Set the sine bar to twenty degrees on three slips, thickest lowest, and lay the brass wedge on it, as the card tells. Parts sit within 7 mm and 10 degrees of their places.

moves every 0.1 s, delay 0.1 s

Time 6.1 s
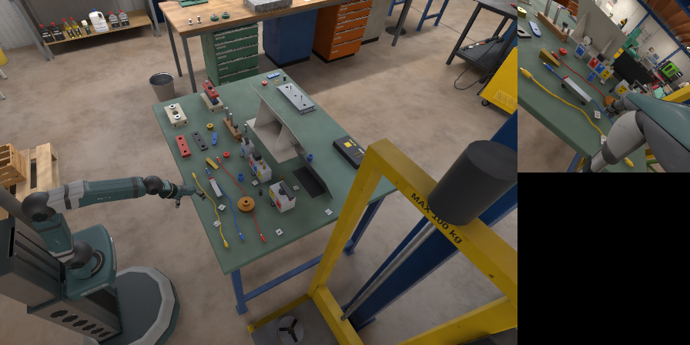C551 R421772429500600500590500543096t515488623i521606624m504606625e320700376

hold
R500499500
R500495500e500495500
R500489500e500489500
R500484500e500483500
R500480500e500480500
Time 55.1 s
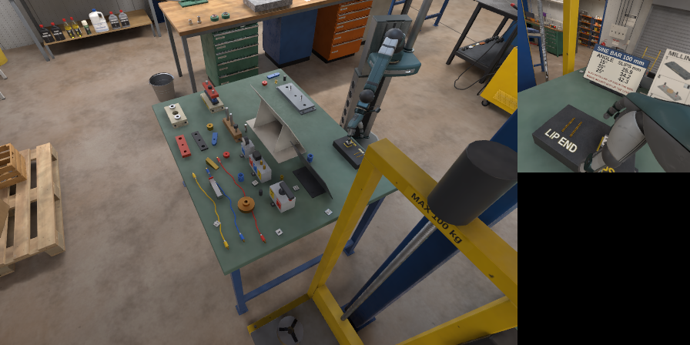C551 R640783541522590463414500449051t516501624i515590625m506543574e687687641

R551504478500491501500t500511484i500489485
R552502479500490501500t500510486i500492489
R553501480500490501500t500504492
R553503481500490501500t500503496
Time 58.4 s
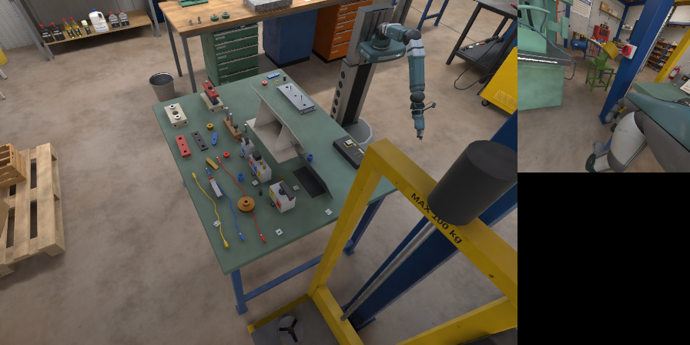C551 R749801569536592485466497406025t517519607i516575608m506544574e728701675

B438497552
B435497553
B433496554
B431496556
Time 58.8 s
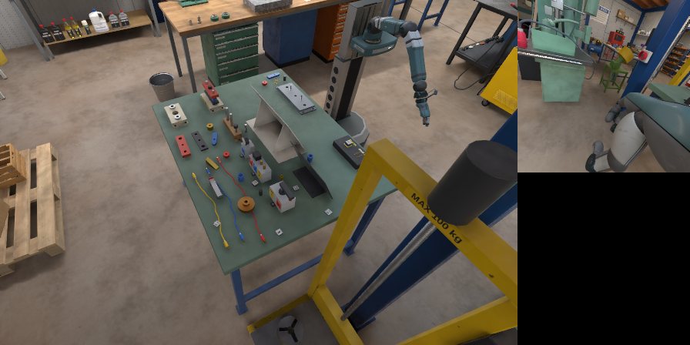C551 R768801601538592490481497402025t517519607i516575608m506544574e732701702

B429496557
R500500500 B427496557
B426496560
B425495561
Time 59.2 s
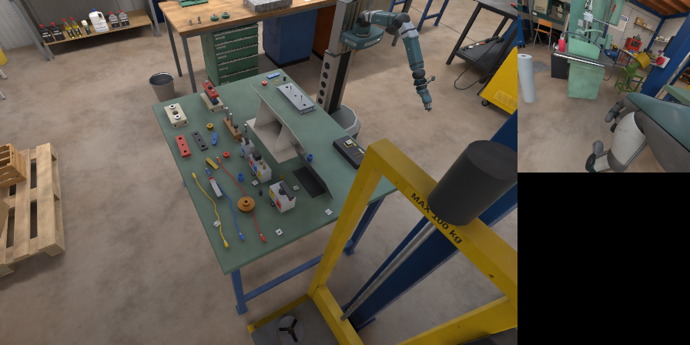C551 R784801639539592497498497400025t517519607i516575608m506544574e730701733

B424495563
B422495562
B422495561
B422495563
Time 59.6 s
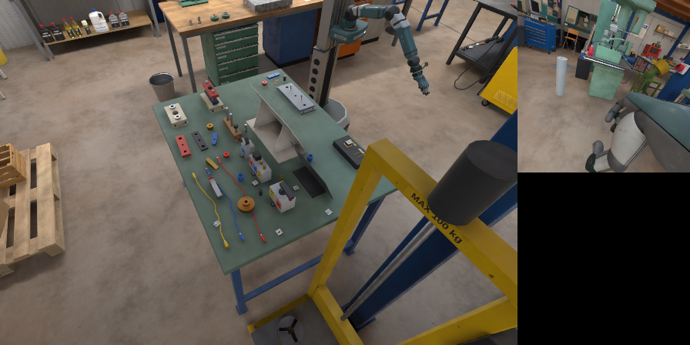C551 R793801684539592504516497401025t517519607i516575608m506544574e723701766

B422495563
B420495564
B421495564
B421495564
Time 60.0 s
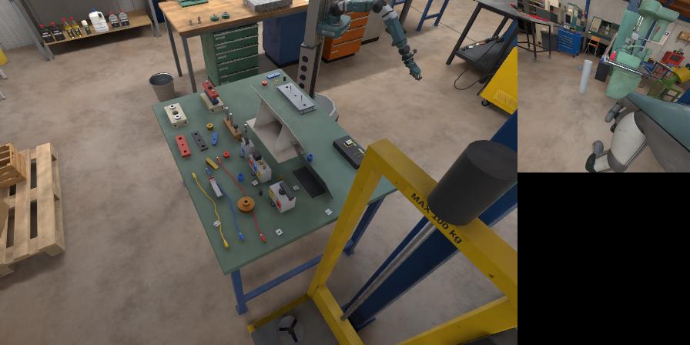C551 R793801730538592511534497406025t517519607i516575608m506544574e710701797

B422495563
B422495562
B424495561
B425495560
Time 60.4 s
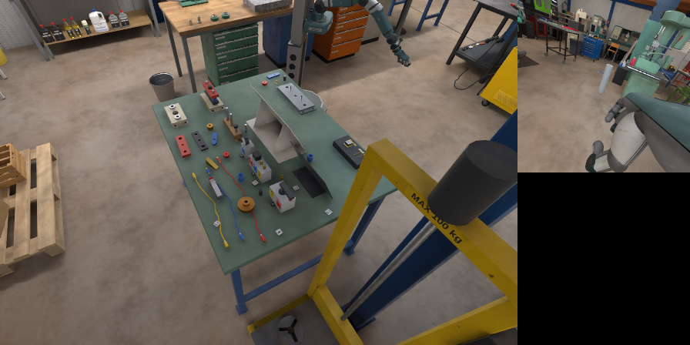C551 R785801776535592518551497414025t517519607i516575608m506544574e690701826

B427495559
B428495557
B429496555
B431496552
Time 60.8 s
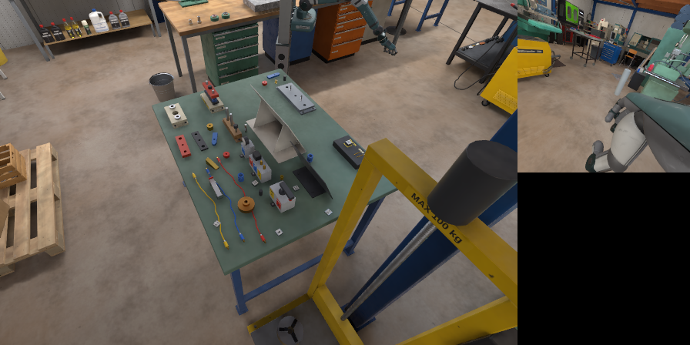C551 R770801818531592524566497425025t517519607i516575608m506544574e667701850

B433496551
B436496550
B438497547
B440497544
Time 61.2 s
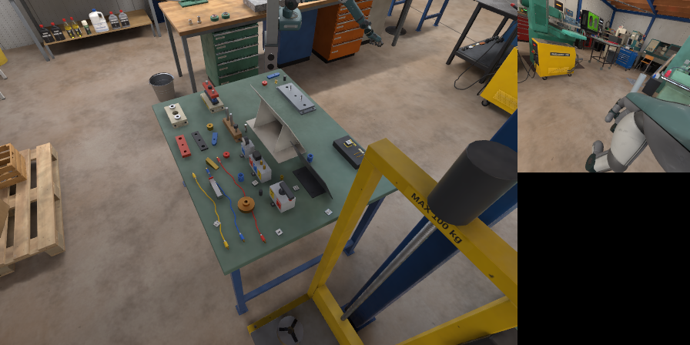C551 R749801852527592529578497437025t517519607i516575608m506544574e643701867

B443498543
R500500500 B446498541
B449498538
B452498536
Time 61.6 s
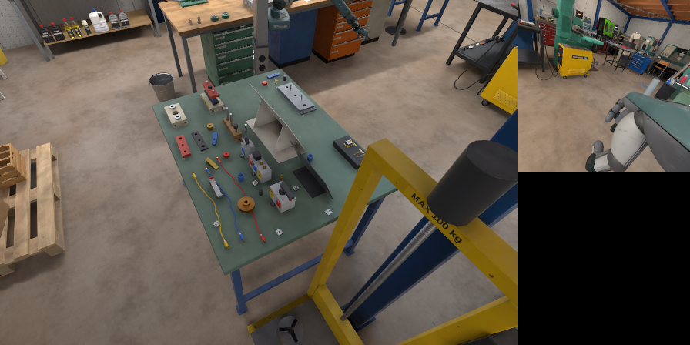C551 R727801878523592532585497448025t517519607i516575608m506544574e620701878

B455499533
R500500500 B459499530
B462499528
B466499526
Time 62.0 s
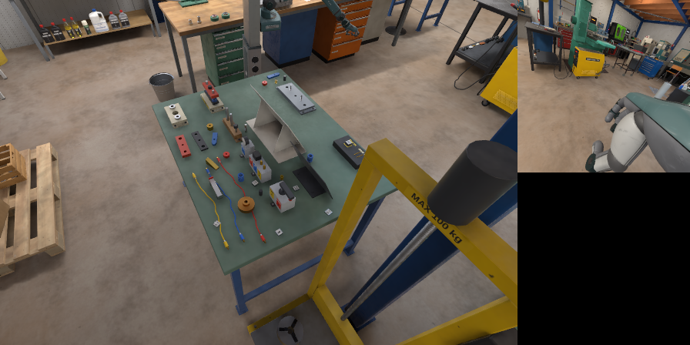C551 R708801896519592534591497458025t517519607i516575608m506544574e601701885

R500500500 B469500522
B473500519
B476500517
R501500499 B480500516
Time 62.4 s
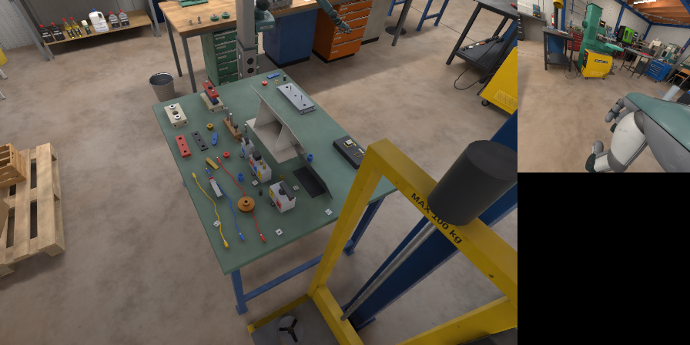C551 R693801907516592536593497464025t517519607i516575608m506544574e588700888

B484500513
B489500510
B493500508
hold
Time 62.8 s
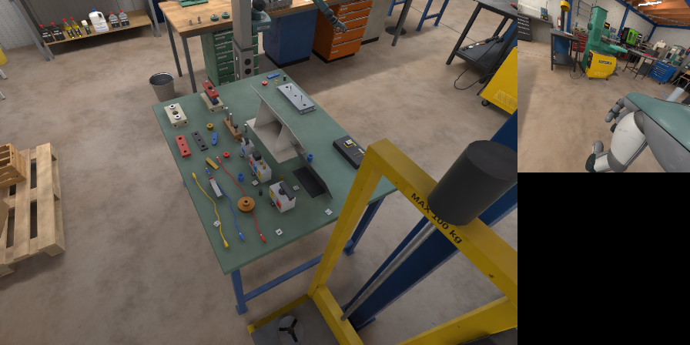C551 R685801911515592536595497468025t517519607i516575608m506544574e580701889

B498500503
B496500502
B491500502
B487500501
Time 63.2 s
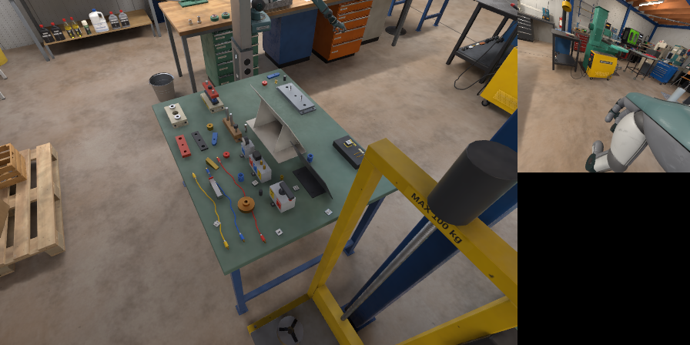C551 R684801912515592536595497469025t517519607i516575608m506544574e579701889

B483500499
B479500499
B475500498
B471500498
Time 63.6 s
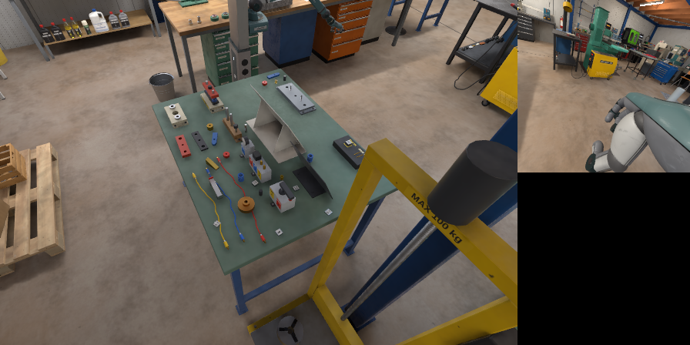C551 R678801911514592536595497469025t517519607i516575608m506544574e573701887

B468500498
B464500499
B460500499
B456500499
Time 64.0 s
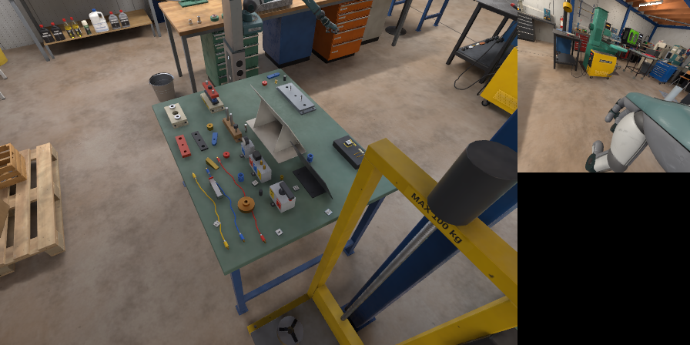C551 R665801906514592536595497469025t517519607i516575608m506544574e560701882

B453500499
B450500500
B447500500
B444500500
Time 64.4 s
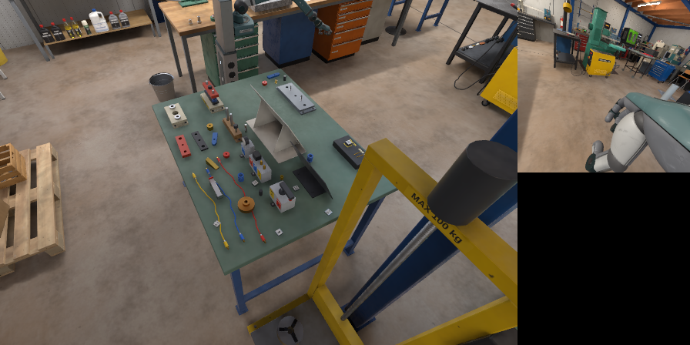C551 R647801899514592536595497469025t517519607i516575608m506544574e542701875

B441500500
B438500500
B435500501
B433500501
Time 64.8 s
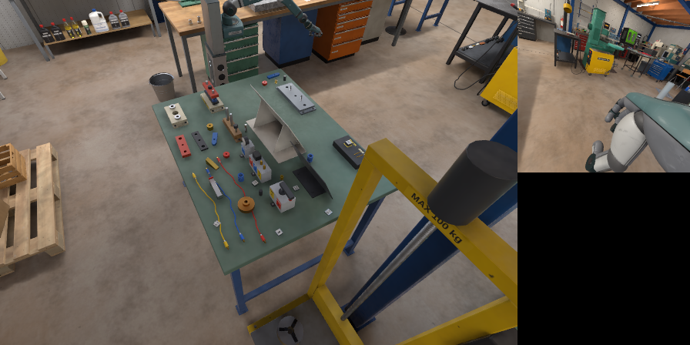C551 R624801890514592536595497469025t517519607i516575608m506544574e519701866

B432500501
B430500500
B428500501
R499500500 B426500501
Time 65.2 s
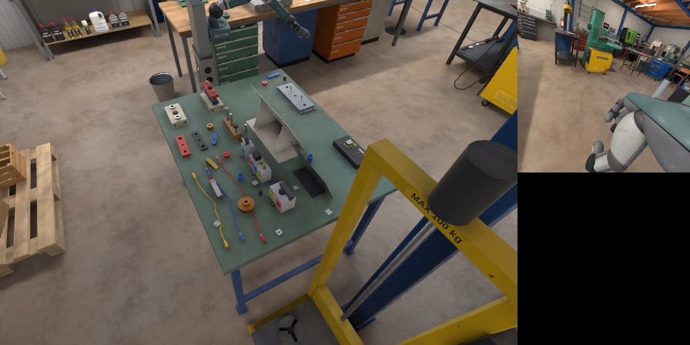C551 R598801879514592536595497469025t517519607i516575608m506544574e493701855

B424500501
B423500501
B422500501
B422500501
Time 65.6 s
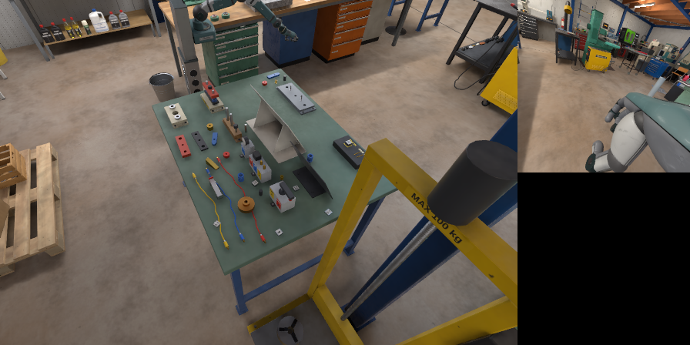C551 R568801868514592536595497469025t517519607i516575608m506544574e463701844

B422500501
B421500501
B421500501
B421500501
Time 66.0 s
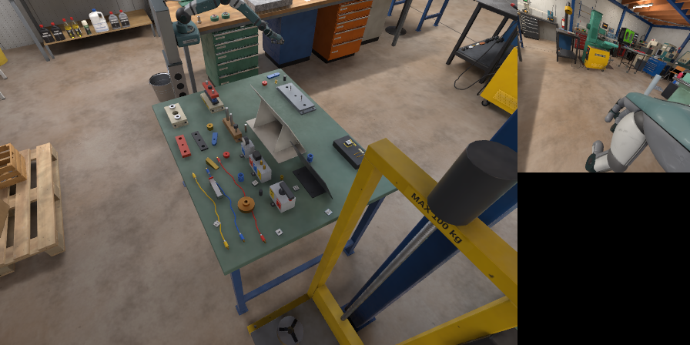C551 R538801856514592536595497470025t517519607i516575608m506544574e433701832

B421500501
B422500500
B423500500
B424500501
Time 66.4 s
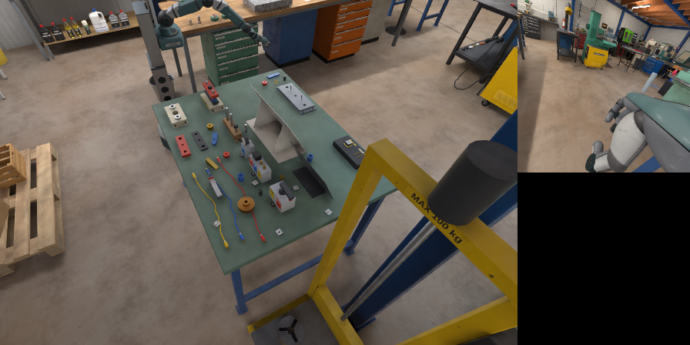C551 R507801844514592537595497470025t517519607i516575608m506544574e402701819

B425500501
B427500501
B428500501
B430500501
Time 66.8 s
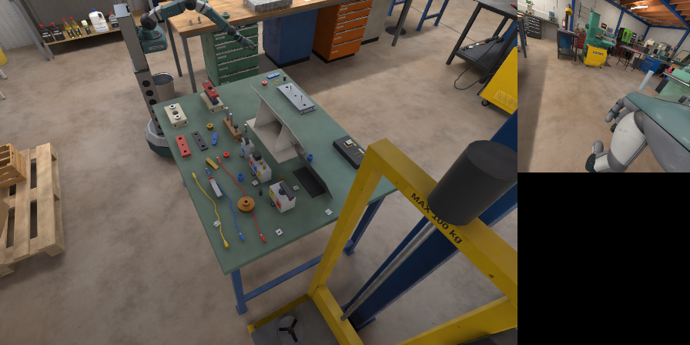C551 R477801832514592537595497470025t517519607i516575608m506544574e373701808

B432500501
B434500501
B437500501
B439500500
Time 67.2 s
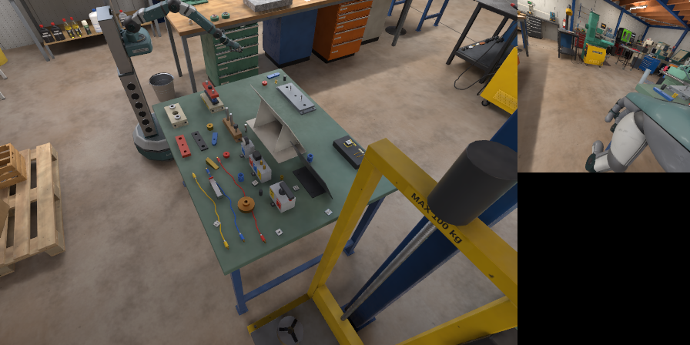C551 R451801822514592537595497470025t517519607i516575608m506544574e346701797

B442500500
B445500500
B448500501
B451500501
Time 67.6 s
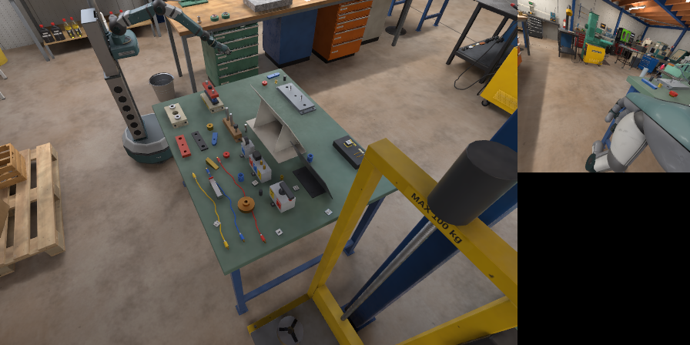C551 R425801812514592537595497470025t517519607i516575608m506544574e319701785

B454500501
B458500500
B462500500
B465500500
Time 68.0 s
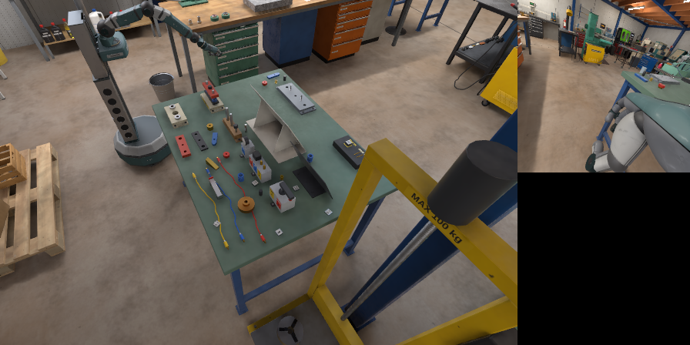C551 R408801805514592537596497471025t517519607i516575608m506544574e302701779

B469500501
B473500501
B477500500
B481500500
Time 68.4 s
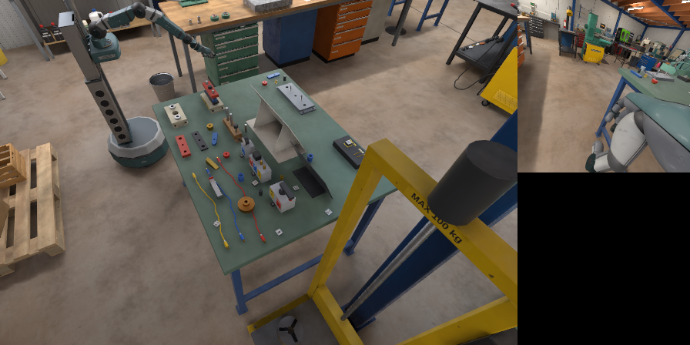C551 R397801801514592537596497471025t517519607i516575608m506544574e293701775

B485500500
B489500501
B493500500
hold
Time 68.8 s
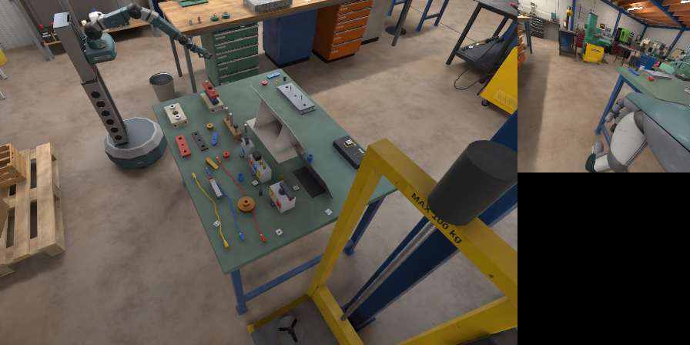C551 R391801798514592537596497471025t517519607i516575608m506544574e286701772

hold
hold
hold
hold
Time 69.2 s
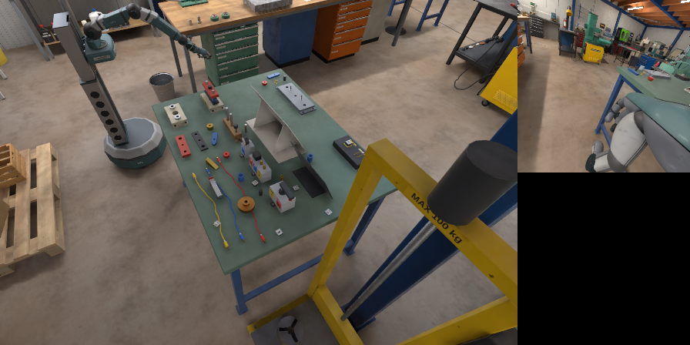C551 R391801798514592537596497471025t517519607i516575608m506544574e286701772

R501487496
R502474492499501500500
R503460488
R503454485499501501500
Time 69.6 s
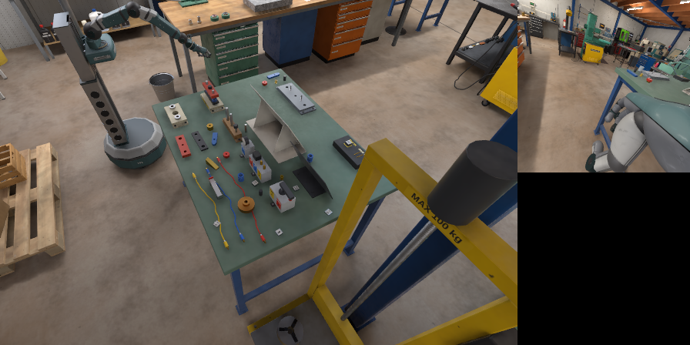C551 R391794796514592536595497470025t517519607i516575608m506544574e284694771

R503452484498501501500
R503454485
R502463489
R502473492499501500500
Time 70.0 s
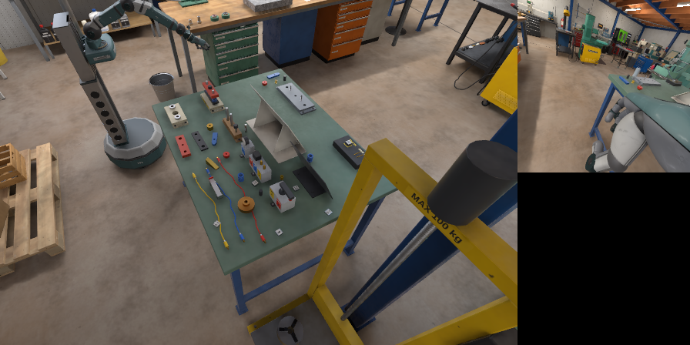C551 R392777790514593534595497469025t517519607i516575608m506544574e281686768

R502486495
hold
R500500500500500500500
hold
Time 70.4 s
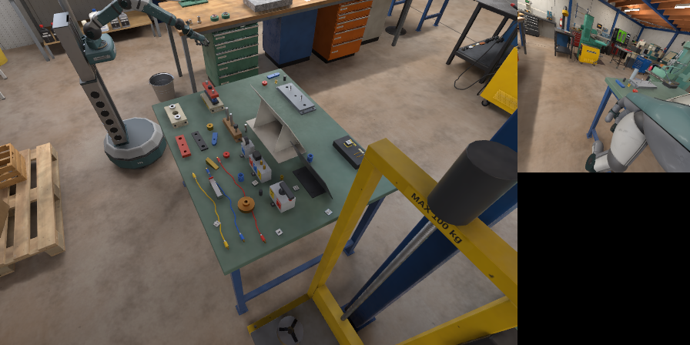C551 R393770788514593534595497469025t517519607i516575608m506544574e279683767

hold
B500500496
B500500491
B500500483
B500500476
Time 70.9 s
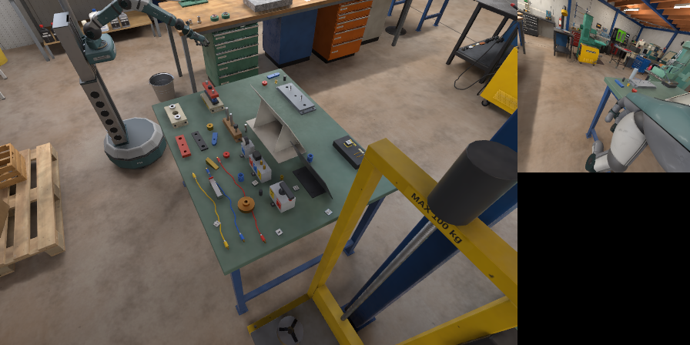C551 R393770785515593533594497467025t517519607i516575608m506544574e279683765

R500500499 B500500469
B501500463
R500499499 B501500457
B501500451
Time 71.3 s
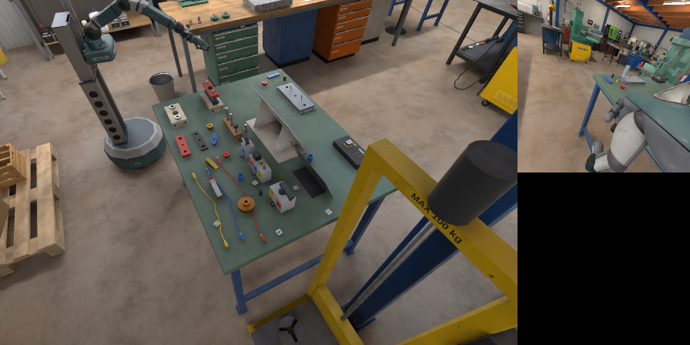C551 R395770768517593532591497460025t517519607i516575608m506544574e280683759

R500500499 B500500446
R500500499 B500500441
B500500435
B501500430
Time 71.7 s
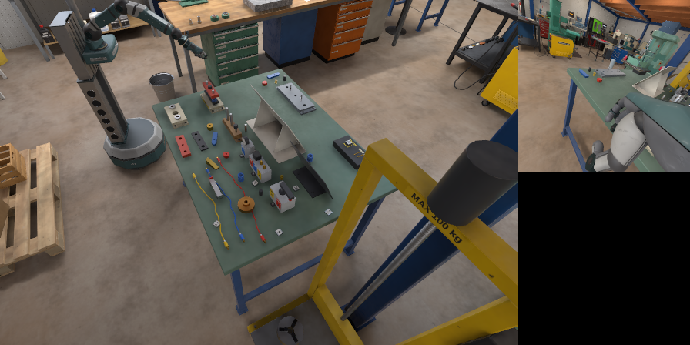C551 R395770737522593529584497446025t517519607i516575608m506544574e280683745

R500500499 B501500427
B501500423
B501500420
B501500417
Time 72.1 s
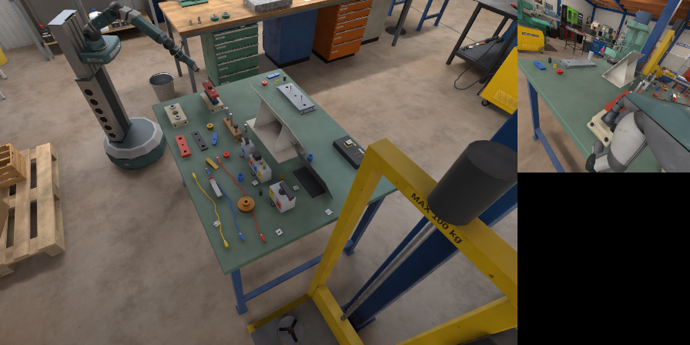C551 R388770694527593524571497429025t517519607i516575608m506544574e277683727

B501500415
B500500413
B501500412
B501500412
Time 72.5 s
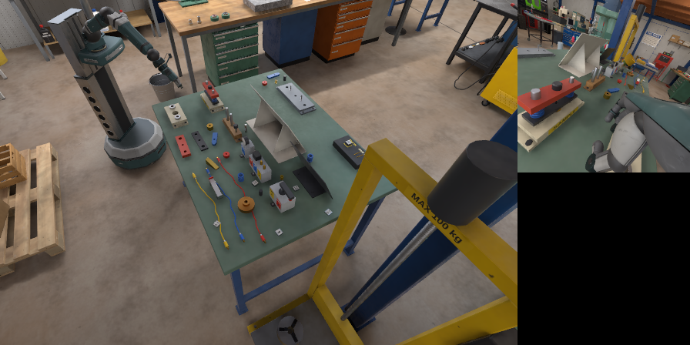C551 R365770643533593515549497413025t517519607i516575608m506544574e265683703

B501500412
B500500412
B501500413
B501500415
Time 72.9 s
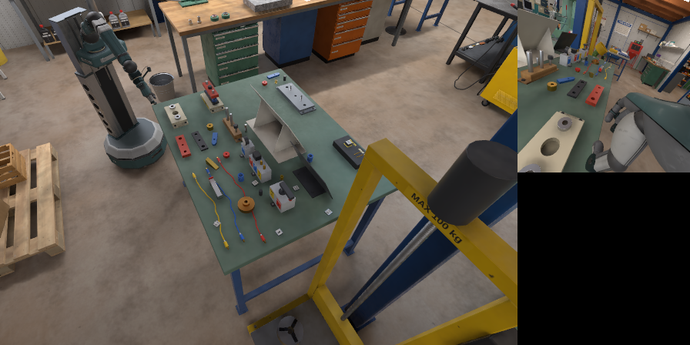C551 R331770603536593506525497403025t517519607i516575608m506544574e250683686

B501500418
B501500420
B501500424
B501500427
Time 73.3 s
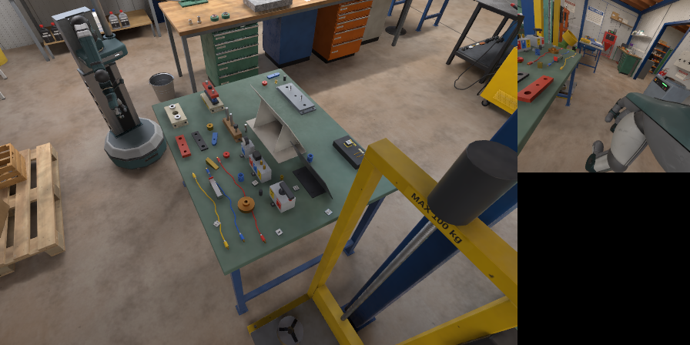C551 R297770577536593499504497400025t517519607i516575608m506544574e238683677

B500500432
B500500436
B501500441
R500500500 B501500447
